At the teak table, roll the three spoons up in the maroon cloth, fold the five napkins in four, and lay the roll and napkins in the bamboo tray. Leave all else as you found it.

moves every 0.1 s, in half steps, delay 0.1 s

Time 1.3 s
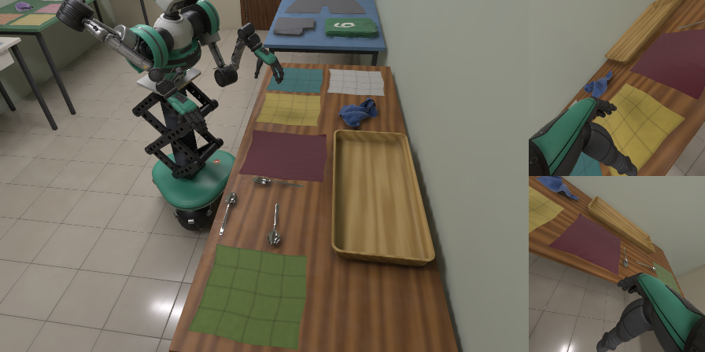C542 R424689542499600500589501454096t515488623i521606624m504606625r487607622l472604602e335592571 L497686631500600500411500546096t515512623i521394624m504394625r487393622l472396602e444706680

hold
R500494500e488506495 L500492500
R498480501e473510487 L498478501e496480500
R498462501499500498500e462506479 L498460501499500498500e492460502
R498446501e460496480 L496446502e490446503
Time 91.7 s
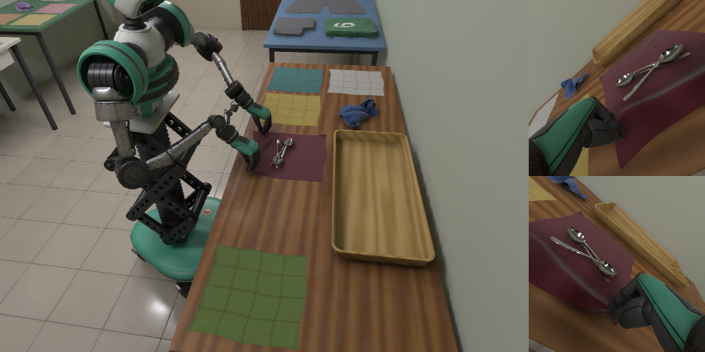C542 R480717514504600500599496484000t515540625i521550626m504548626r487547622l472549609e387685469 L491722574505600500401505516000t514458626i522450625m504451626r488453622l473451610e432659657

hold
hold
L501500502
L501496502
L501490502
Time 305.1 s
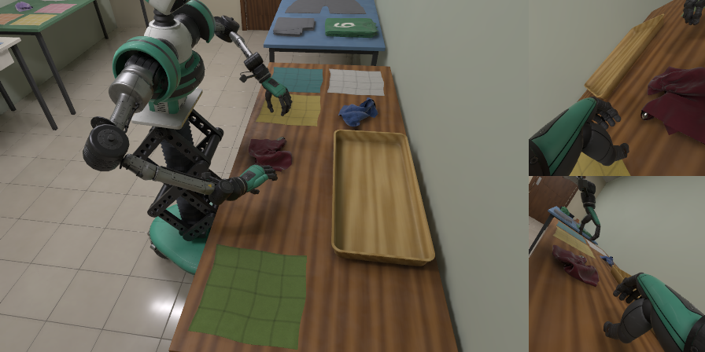C542 R491707476535585540556447564049t515515624i521579626m504579626r487580622l473582609e396633431 L507698577507600496418509556041t515481624i521425625m504425625r488425621l472422609e452644673

L475512482500508500500t500502500i500498500m500498500r500498500l500498500
L467514476501510502500
L462514475501512502500t501502500i500498500m500498500r500498500l500498500
L458516472500514500500
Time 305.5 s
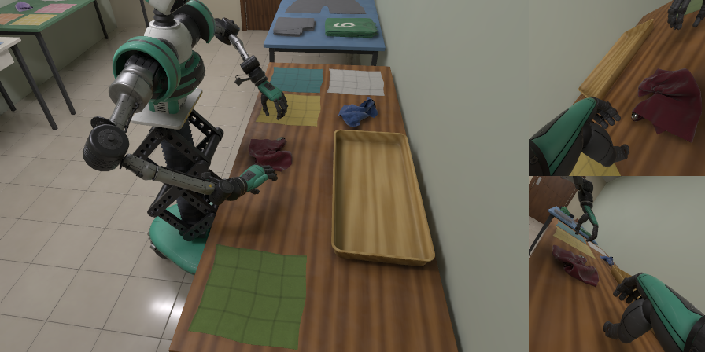C542 R491707476535585540556447564049t515515624i521579626m504579626r487580622l473582609e396633431 L502700573507600496421508561045t514483624i521423625m504423625r488423621l472420609e452647672

L457518470500514500500t500503500i500498500m500498500r500498500l500498500
L456520471500516500500t500502500
L457522470501516502500t500502500i500498500m500498500r500498500l500498500
L460522471501514502500
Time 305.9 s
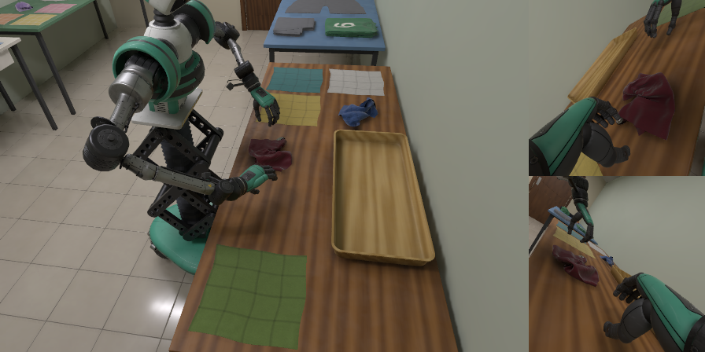C542 R491707476535585540556447564049t515515624i521579626m504579626r487580622l473582609e396633431 L493704567506600495428508569050t515486624i521421625m504421625r488421621l472418609e452651670

L463522472501512502500t500502500i500498500m500498500r500498500l500498500
L466524477500512500500r500498500
L472522481500512500500t500502500i500498500m500498500r500498500l500498500
L478520484500510500500
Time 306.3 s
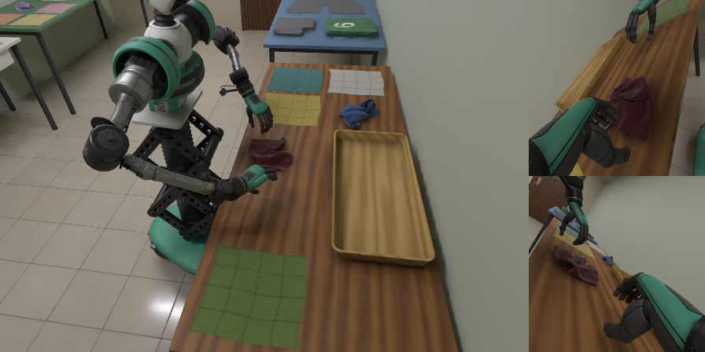C542 R491707476535585540556447564049t515515624i521579626m504579626r487580622l473582609e396633431 L486709562505600495435507575053t515487624i521419625m504419625r488419621l472416609e451656667

L486520487r500499500
L491522491501504502500t500501500
L495524494501504502500
L495524494501506502500
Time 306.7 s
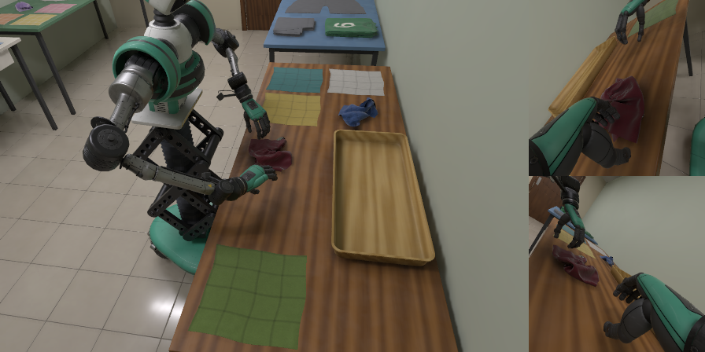C542 R491707476535585540556447564049t515515624i521579626m504579626r487580622l473582609e396633431 L483713560504600496438506578056t515488624i521418625m504418625r488418621l472415609e450659665

L495526496
L495526496500504500500
L495524496
L498520496500502500500
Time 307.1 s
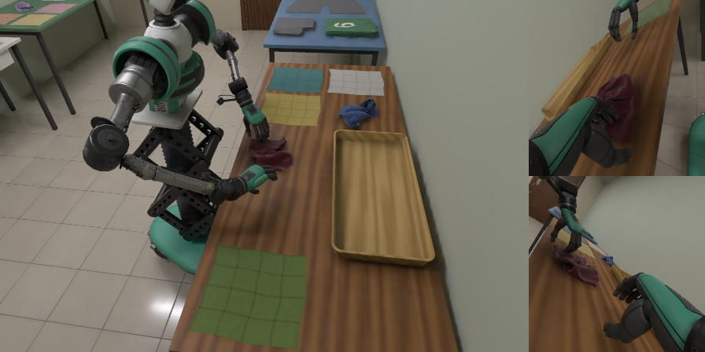C542 R491707476535585540556447564049t515515624i521579626m504579626r487580622l473582609e396633431 L482718559504600496440506580056t515489624i521418625m504418625r488417621l472415609e450661664

L499516498501502502500
L499512498
L499508498
hold
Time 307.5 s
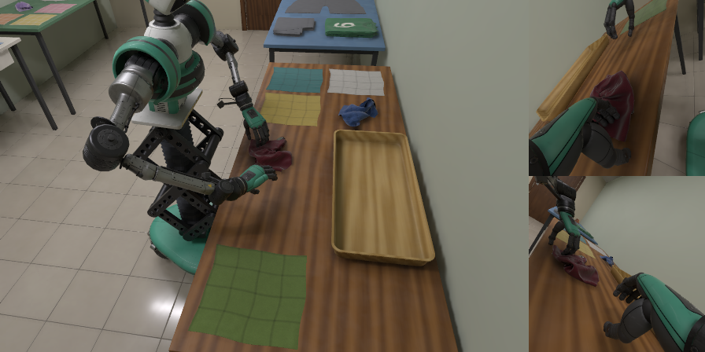C542 R491707476535585540556447564049t515515624i521579626m504579626r487580622l473582609e396633431 L482721558503600496441505581056t515489624i521418625m504418625r488417621l472415609e450662663

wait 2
Lt501497500i500501500m500501500r500504500l501505500
Lt501491500i499505500m500502500r500506500l501507500
L499502503t502480497i499510499m500505499
L499502503499500498500t502475496i499512499m500507499r500504500
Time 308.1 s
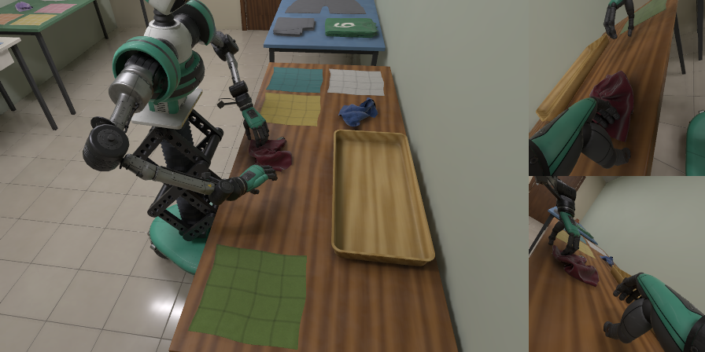C542 R491707476535585540556447564049t515515624i521579626m504579626r487580622l473582609e396633431 L482722558503600496441505581052t515487624i521420625m504419625r488422621l473420610e450662662

Lt503469492i500516497m500511498r500504500l500504500
Lt501483496m500509499r500507500l500506500
Lt500497500i500505500r500508500l500508500
L498500501t499508504i500499502m500503501r500508500l500507500
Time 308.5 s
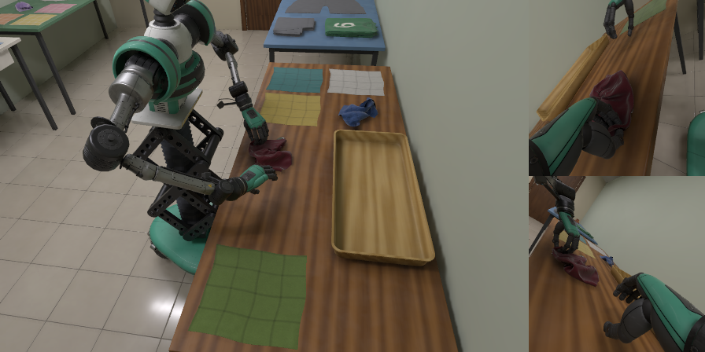C542 R491707476535585540556447564049t515515624i521579626m504579626r487580622l473582609e396633431 L482722558503600496441505581008t517456618i521437622m504430624r488428621l473426609e449662663

Lt499512504i500496502m500500501r500503500l500503500
Lt499513503i500495501m500499501r500499500l500499500
L499500503t499512503i500495501m500498501r500496500l500497500
Lt499507502i500498501m500501501r500499500l500499500
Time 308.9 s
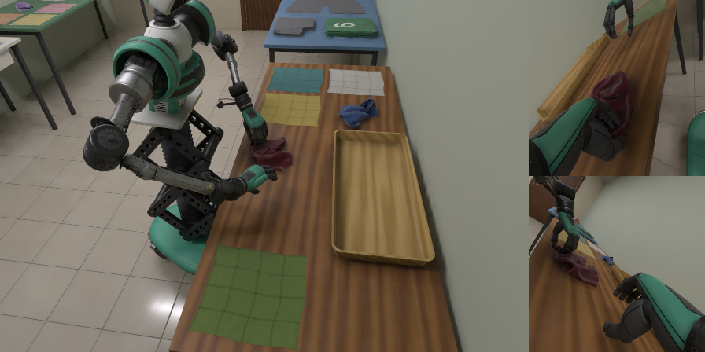C542 R491707476535585540556447564049t515515624i521579626m504579626r487580622l473582609e396633431 L481722558503600496441505581023t516469623i521433625m504431625r488432621l473430610e449662663

Lt499505502
Lt499502501i500502500m500503500r500502500l500502500
Lt500499500m500501499r500506500l500506500
L499504503t500493498i500505499m500502499r500506500l500506500
L499504503499500498500t501484496i500509498m500504499r500505500
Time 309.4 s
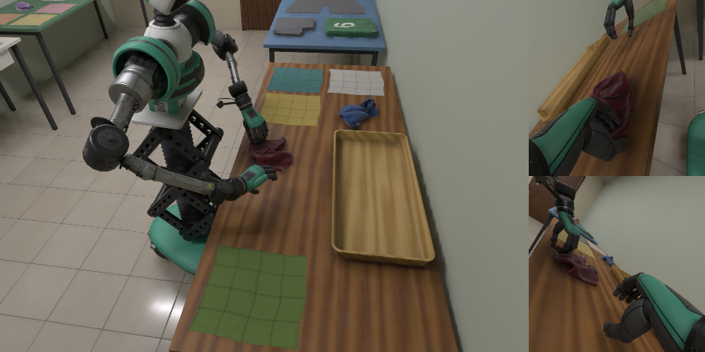C542 R491707476535585540556447564049t515515624i521579626m504579626r487580622l473582609e396633431 L481722558503600496441505581025t515472624i521432625m504433625r488432621l473431610e449662663

Lt502479493i500511497m500505498
Lt503474489i500514495m500508497r500502500l500502500
Lt503476488i500514495m500509497r500503500l500503500
L499500503
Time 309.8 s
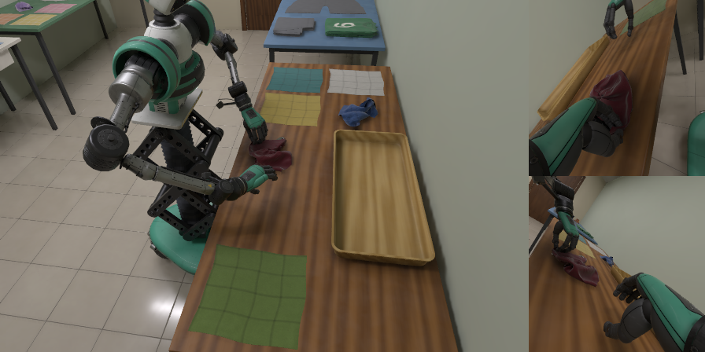C542 R491707476535585540556447564049t515515624i521579626m504579626r487580622l473582609e396633431 L481722559504600495441506581000t517455619i521441623m504438623r488438621l473435610e449662663

Lt502480489i499515494m501507498r500502500l500503500
Lt502479489i498517494m501508498r500503500l500503500
L498500501
Lt503479488i499518493l500502500
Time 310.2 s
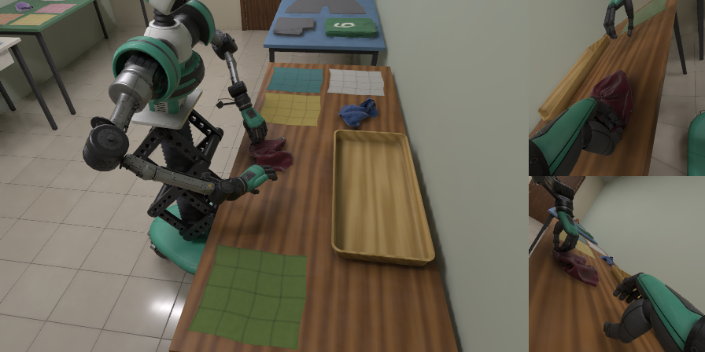C542 R491707476535585540556447564049t515515624i521579626m504579626r487580622l473582609e396633431 L481722559504600495441506581000t517453619i521440624m504441623r488441621l472439610e449661664

Lt503478487i500519492m500508497r500502500l500502500
Li500520492r500502500l500502500
Lm500508497
Lt503477487
Lm501508497r500501500l500501500
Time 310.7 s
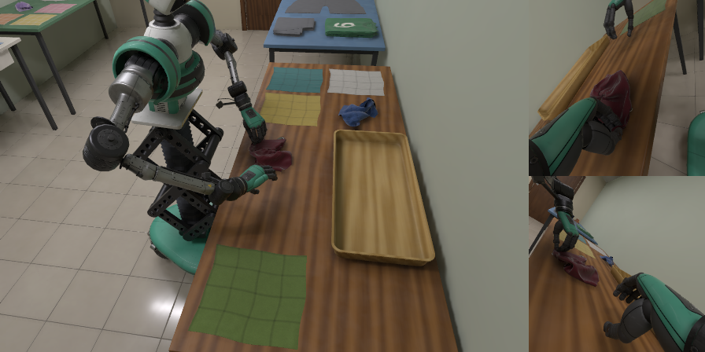C542 R491707476535585540556447564049t515515624i521579626m504579626r487580622l473582609e396633431 L481722559504600495441506581000t516453620i519440625m504442624r488444621l472442610e448661664

hold
Lt504476487i502521492m501509497r500501500l500501500
Lr500501500
Ll500501500
L498502501t501475485i496521491m500510495r500502500l500502500
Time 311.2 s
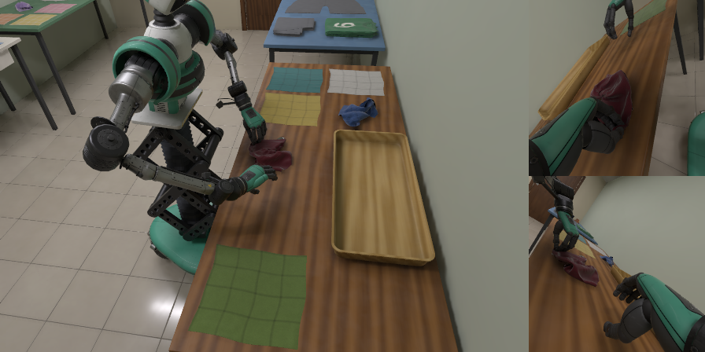C542 R491707476535585540556447564049t515515624i521579626m504579626r487580622l473582609e396633431 L481722559504600495441506581000t519453620i524440625m504443625r488445621l472443610e448661664

Lm500510496
Li497522491
hold
hold
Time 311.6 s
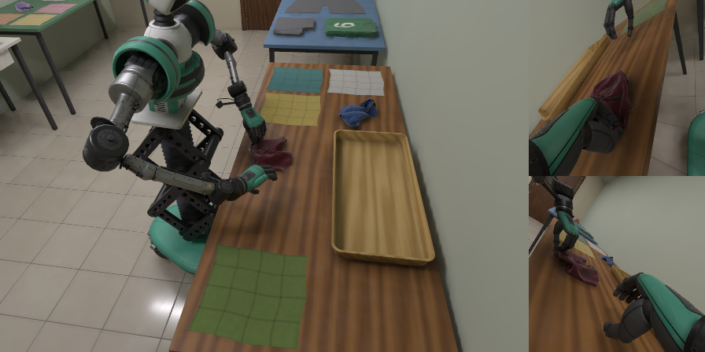C542 R491707476535585540556447564049t515515624i521579626m504579626r487580622l473582609e396633431 L481722559504600495441506581000t519452620i522440625m504445624r488447621l472445610e448661664

Lt501476486r500501500l500501500
Lt502480488
L500498500m501505497
L502494499m501506497r500501500l500501500
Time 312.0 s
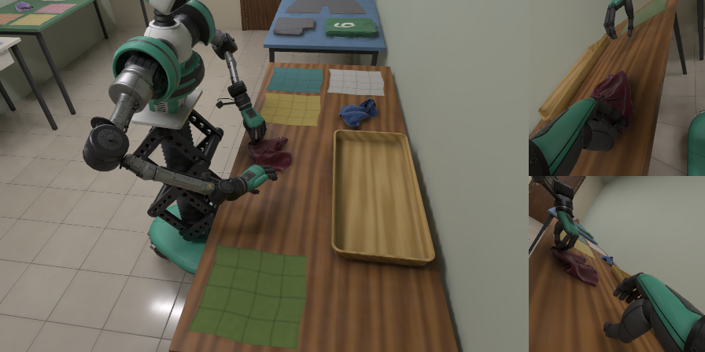C542 R491707476535585540556447564049t515515624i521579626m504579626r487580622l473582609e396633431 L481722559504600495441506581000t517445617i528443625m504448623r488448621l472446610e448661664

L505488497500498500500t503482489
L507482496
L509476495498498501500i491519492e513492500
L511474494498496501500m500506497
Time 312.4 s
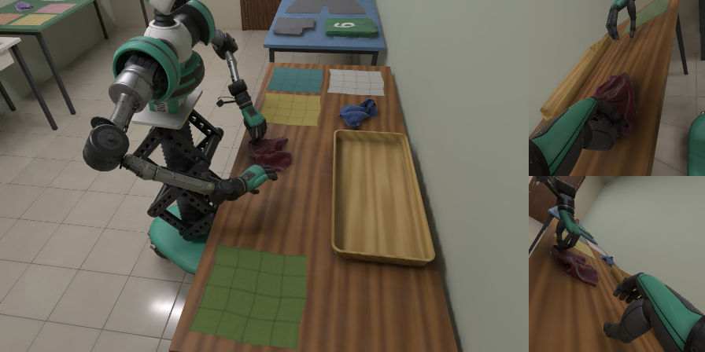C542 R491707476535585540556447564049t515515624i521579626m504579626r487580622l473582609e396633431 L482720559504600495440506580000t517444617i528443625m505448623r488449621l472447610e449661664

L511472494500496500500t503482489i493520491
L511474494500496500500i497524490r500501500l500501500
L509476495
L507478496500498500500m501507496
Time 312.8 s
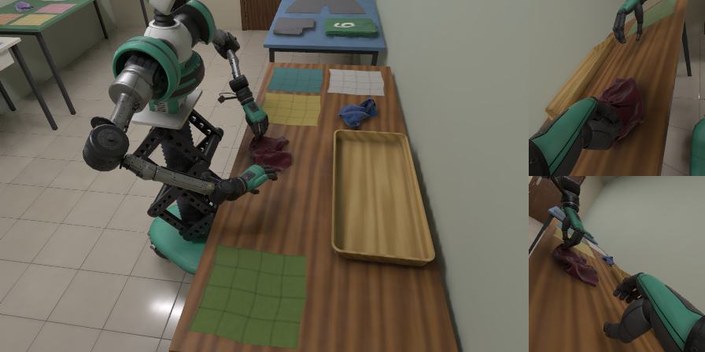C542 R491707476535585540556447564049t515515624i521579626m504579626r487580622l473582609e396633431 L484714558504600495438506578000t515443617i523440626m504447624r488449621l472447610e451660663

L506482499m501508496
L506490499500498500500
L504496498
hold
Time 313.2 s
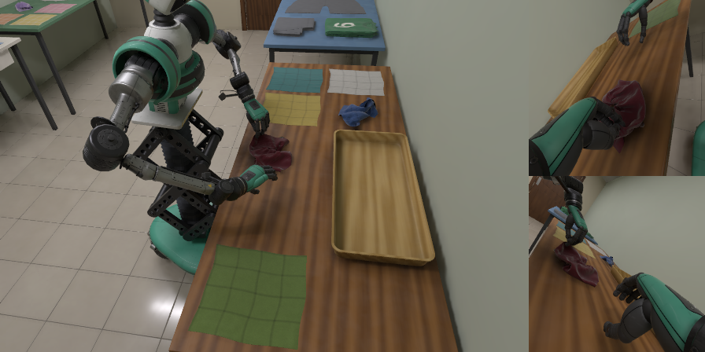C542 R491707476535585540556447564049t515515624i521579626m504579626r487580622l473582609e396633431 L485711557504600495437506578000t515443617i525441626m504448624r488450621l472448610e453660663

L500498500
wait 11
L502496499500498500500
L505490497499496498500
L510482493499494498500
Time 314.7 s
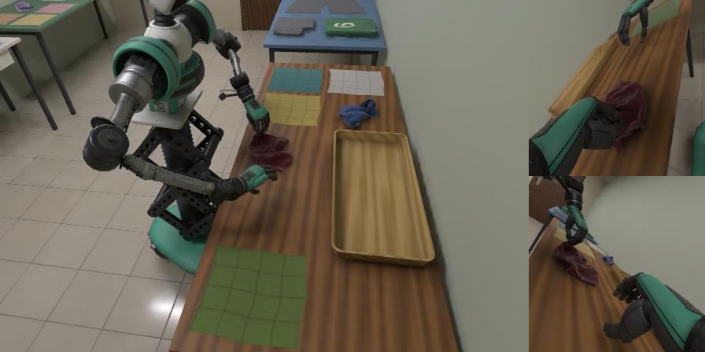C542 R491707476535585540556447564049t515515624i521579626m504579626r487580622l473582609e396633431 L485711557504600495437506577000t515443617i525441626m504448624r488450621l472448610e453660663

L513476491499492498500
L516470487500490500500
L519466485497490499500
L523464483497488499500
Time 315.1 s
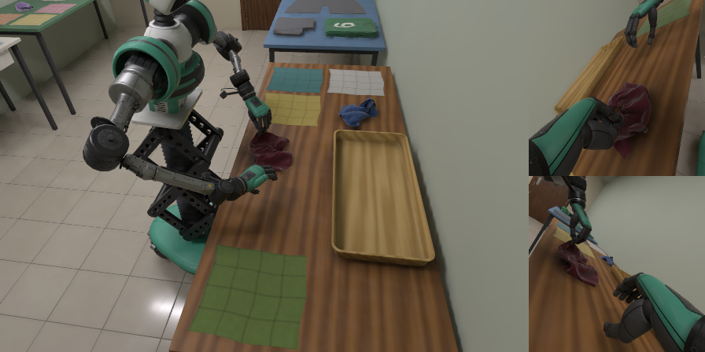C542 R491707476535585540556447564049t515515624i521579626m504579626r487580622l473582609e396633431 L488707556505600495433507574000t515443617i525441626m504448624r488450621l472448610e454662661

L525464483499488498500
L527464482499486498500
L528466481499486498500
L528470481499488498500
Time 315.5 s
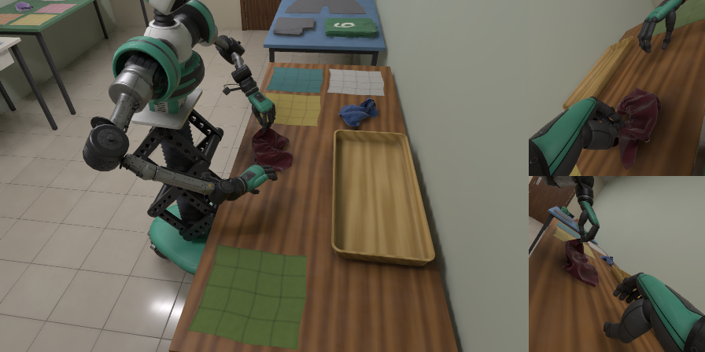C542 R491707476535585540556447564049t515515624i521579626m504579626r487580622l473582609e396633431 L493700552506600494427509568000t515443617i525441626m504448624r488450621l472448610e458664656

L527476482499490498500
L529482482499492498500
L532486483499492498500
L535488480499492498500
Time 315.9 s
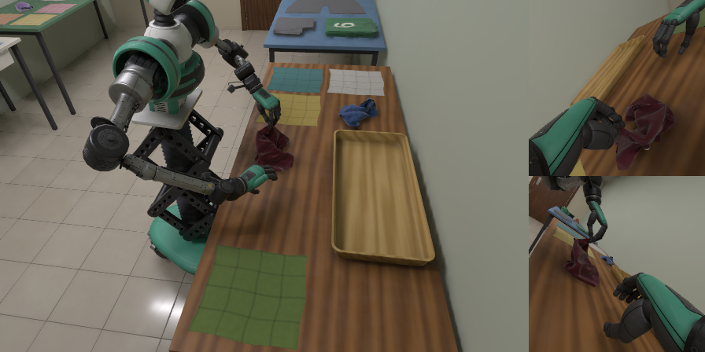C542 R491707476535585540556447564049t515515624i521579626m504579626r487580622l473582609e396633431 L499695548508600494422510562000t515443617i525441626m504448624r488450621l472448610e462667650

L538488478499490498500e523502470
L540488477499490498500e524500469
L544488477499492498500e524502467
L544490477499492498500e521504467
